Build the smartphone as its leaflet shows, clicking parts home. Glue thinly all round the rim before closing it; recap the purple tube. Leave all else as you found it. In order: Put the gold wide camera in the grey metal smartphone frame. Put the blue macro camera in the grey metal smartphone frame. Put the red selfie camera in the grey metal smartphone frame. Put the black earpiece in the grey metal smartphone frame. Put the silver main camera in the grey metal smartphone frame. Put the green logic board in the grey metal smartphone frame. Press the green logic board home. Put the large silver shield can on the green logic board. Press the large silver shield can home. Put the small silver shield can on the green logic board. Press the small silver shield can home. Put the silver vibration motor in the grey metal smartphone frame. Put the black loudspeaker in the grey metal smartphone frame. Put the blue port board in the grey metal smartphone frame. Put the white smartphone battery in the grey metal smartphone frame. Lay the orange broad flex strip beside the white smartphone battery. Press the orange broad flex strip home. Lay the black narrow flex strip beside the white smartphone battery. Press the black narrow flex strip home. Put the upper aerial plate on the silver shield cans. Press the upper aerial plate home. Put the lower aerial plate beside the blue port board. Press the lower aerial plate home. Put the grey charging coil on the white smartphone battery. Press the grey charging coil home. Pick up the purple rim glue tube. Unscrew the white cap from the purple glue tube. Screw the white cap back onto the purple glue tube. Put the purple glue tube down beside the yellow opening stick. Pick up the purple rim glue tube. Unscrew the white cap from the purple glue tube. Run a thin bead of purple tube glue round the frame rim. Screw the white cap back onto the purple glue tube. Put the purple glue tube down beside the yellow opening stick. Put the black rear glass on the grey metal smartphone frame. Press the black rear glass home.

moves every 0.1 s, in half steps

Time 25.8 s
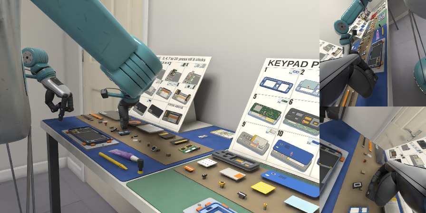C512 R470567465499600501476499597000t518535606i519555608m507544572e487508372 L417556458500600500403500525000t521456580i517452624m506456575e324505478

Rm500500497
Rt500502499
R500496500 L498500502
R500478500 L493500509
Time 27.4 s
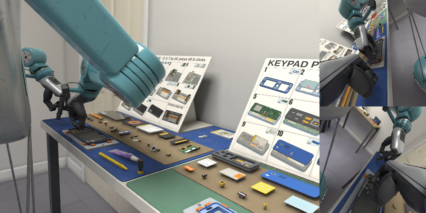C512 R436562443499600502437498577000t518535606i519555608m507544569e488512363 L414556462500600500403500525000t521456580i517452624m506456575e321500481

hold
hold
hold
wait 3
R500506498
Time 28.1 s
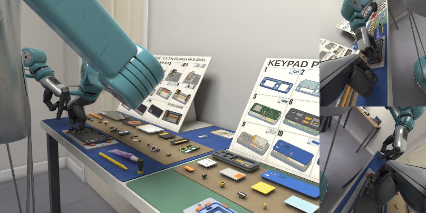C512 R436563443499600501437498577000t518535606i519555608m507544569e488512363 L414556462500600500403500525000t521456580i517452624m506456575e321500481

R498510498
R498508498
hold
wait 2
Rt500501500i500499500
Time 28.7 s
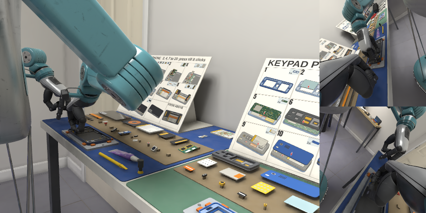C512 R436565443499600501437498577000t518535606i519555608m507544569e488513363 L414556462500600500403500525000t521456580i517452624m506456575e321500481

Rt500499500i500501500
Rt500498500i500502500
Rt500497500i500503500
Rt500498500i499505500m500500502
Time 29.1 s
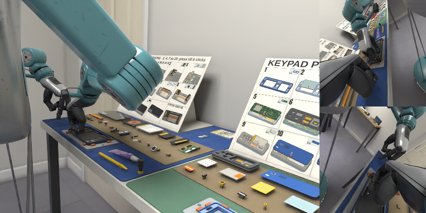C512 R436564443499600501437498577002t518533606i519556608m507544569e488513363 L414556462500600500403500525000t521456580i517452624m506456575e321500481

Rt500501500m500499503
Rt500501500m500499503
Rt500501500m500500502
Rm500500502
hold
Rm500500502
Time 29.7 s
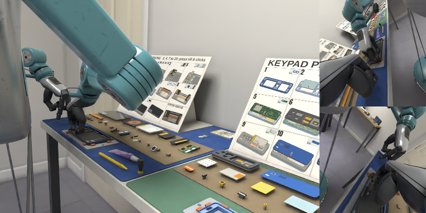C512 R436564443499600501437498577003t518533606i518560608m507543573e488513363 L414556462500600500403500525000t521456580i517452624m506456575e321500481

R500498500
R500488500
R500476500
R500470500
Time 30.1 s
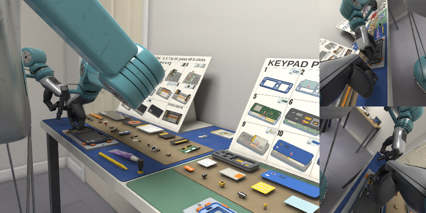C512 R436561443499600502437498577003t518533606i518560608m507543574e488512363 L414556462500600500403500525000t521456580i517452624m506456575e321500481

R500472500
R500482500
hold
hold
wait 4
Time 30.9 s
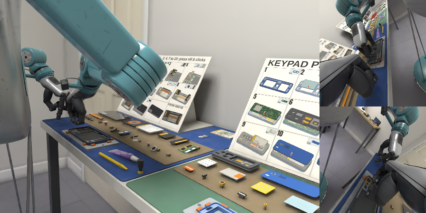C512 R436558443499600501437498577003t518533606i518560608m507543574e489511363 L414556462500600500403500525000t521456580i517452624m506456575e321500481

R504496496500508500500 L517502506497502494500
R509494489500516500500 L538504514497504486500
R516492482498526500500 L559504524494504479500
R518490478498532500500 L573504529491506475500
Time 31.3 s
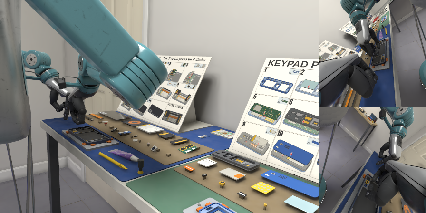C512 R438557441499600501445499584003t518533606i518560608m507543574e490512360 L421557464509600497404509527000t521456580i517452624m506456575e324502481

R519488474498538500500 L582506534489506471500
R521488474500538500500 L588506535489506467500e551534503
R521488474500538500500 L588506535489506467500e554536498
R521488474498538500500 L586508533490506467500
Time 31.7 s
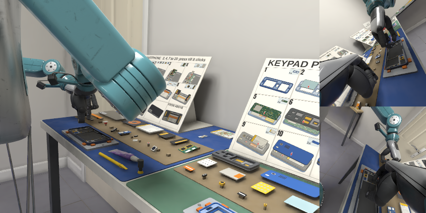C512 R442554436499600501470499595003t518533606i518560608m507543574e489515352 L440558471530595489410532530000t521456580i517452624m506456575e334509482

R520490476498538500500 L574508531493506473500
R518496480498534498500 L557508524494504479500
R511510487500520498500 L533514513497502486500
R505520491500508500500 L515522505
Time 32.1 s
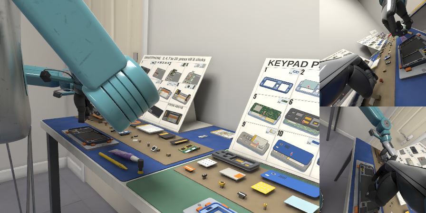C512 R446554432500600500492500600003t518533606i518560608m507543574e486518346 L453560476544588483417547531000t521456580i517452624m506456575e344516480

R502518496 L504522502500500498500
L500514500
L498508500
R500500500 L500504500
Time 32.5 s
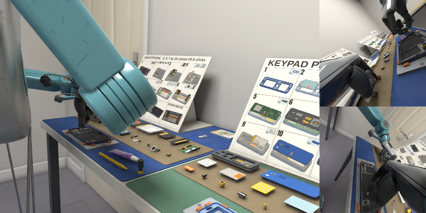C512 R446556431499600500493500600003t518533606i518560608m507543574e486519345 L453563476545588483418548531000t521456580i517452624m506456575e345517478

L504502500
L510500499
L512500499
L514500499
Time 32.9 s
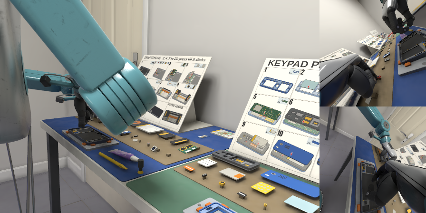C512 R446556431499600500493500600003t518533606i518560608m507543574e486518345 L455563476545588483418548531000t521456580i517452624m506456575e347518478

L514500499
L512500499
L512500499
L512500499
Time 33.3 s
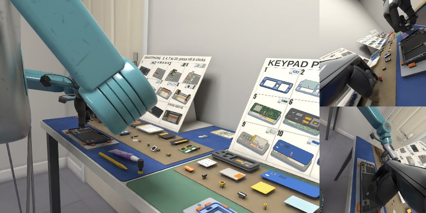C512 R446556431499600500493500600003t518533606i518560608m507543574e486518345 L457563476545588483418548531000t521456580i517452624m506456575e350518478

L508500499
hold
L500494500
L498486498
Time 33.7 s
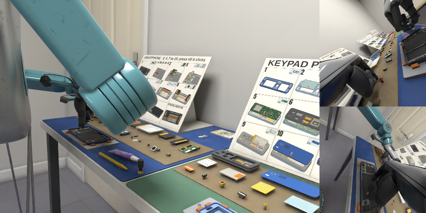C512 R446556431499600500493500600003t518533606i518560608m507543574e486518345 L458563476545588483418548531000t521456580i517452624m506456575e350519478

L494476499500500502500
L481472496503500506500
L457478492506498515500
L430488485508494523500
